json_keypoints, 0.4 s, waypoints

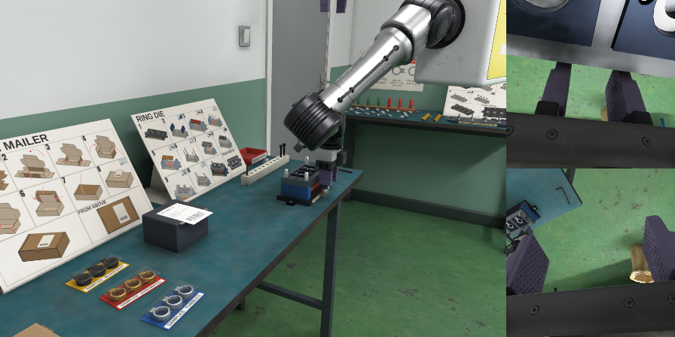R 598 -170 1393, 0 0 -100, 0 -100 0, 94. L 272 248 861, 0 0 -100, 28 -96 0, 36. Base. Camera -418 1217 1271, 69 -65 -31, -68 -73 0
{"right": {"points": [597.6, -169.6, 1513.5, 597.7, -112.6, 1393.4, 597.7, -226.6, 1393.5]}, "left": {"points": [272.5, 247.8, 980.6, 280.4, 221.3, 860.6, 264.6, 274.9, 860.7]}, "base": [0.0, 0.0, 0.000]}

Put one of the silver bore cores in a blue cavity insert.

{"right": {"points": [597.7, -169.7, 1513.5, 597.7, -112.7, 1393.5, 597.7, -226.7, 1393.5]}, "left": {"points": [272.3, 247.8, 950.2, 280.2, 221.3, 830.2, 264.4, 275.0, 830.3]}, "base": [0.0, 0.1, 0.000]}
